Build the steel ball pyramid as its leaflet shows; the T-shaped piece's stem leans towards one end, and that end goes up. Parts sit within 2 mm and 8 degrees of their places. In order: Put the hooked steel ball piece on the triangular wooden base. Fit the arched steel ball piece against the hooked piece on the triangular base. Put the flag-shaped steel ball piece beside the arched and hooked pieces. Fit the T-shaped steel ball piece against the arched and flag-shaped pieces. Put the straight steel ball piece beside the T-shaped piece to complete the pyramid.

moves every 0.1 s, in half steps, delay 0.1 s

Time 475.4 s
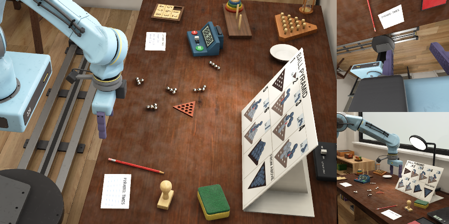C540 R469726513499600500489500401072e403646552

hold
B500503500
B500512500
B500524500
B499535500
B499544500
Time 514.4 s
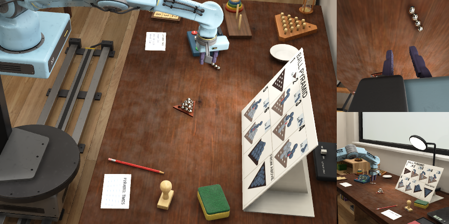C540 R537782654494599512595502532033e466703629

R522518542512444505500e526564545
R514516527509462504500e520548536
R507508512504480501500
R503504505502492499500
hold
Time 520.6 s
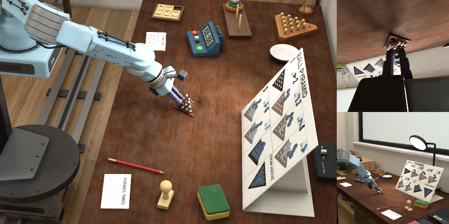C540 R516788606564576494516494598012e422703582

R504510501
hold
R500506500
hold
hold
R500506500501500502532
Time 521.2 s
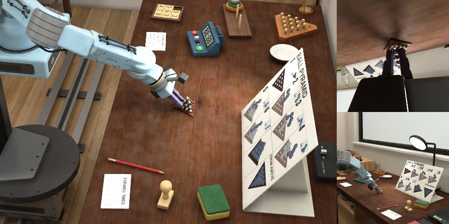C540 R517790606565576494516494599012e423705582

hold
hold
R501500502
hold
hold
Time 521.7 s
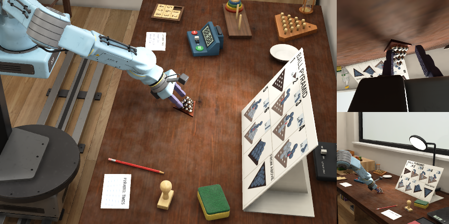C540 R517791606564576494516494598044e423705582

R500498500
R499496498
R495486497
R487472497e482480496
R479456497
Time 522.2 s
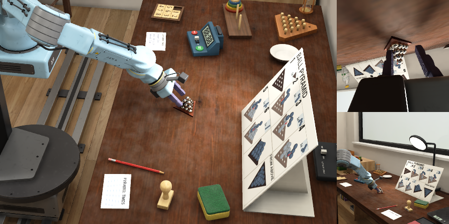C540 R517789605564576494516494598044e423703582

R467442494
R459436492
R456432489
R461438492
R469452494
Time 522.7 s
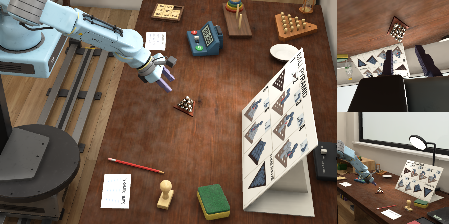C540 R506772604564576494516494598044e412688583

R482472496e476474504
R494490500
hold
R500500500
hold
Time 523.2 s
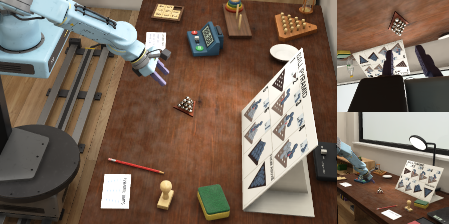C540 R503767603564576494516494598044e407681585

hold
hold
hold
hold
hold
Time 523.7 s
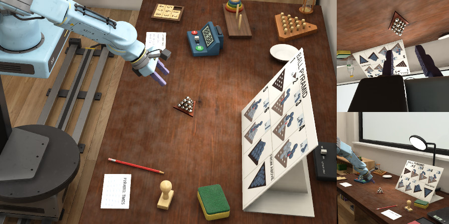C540 R503767603564576494516494598044e407681585

done
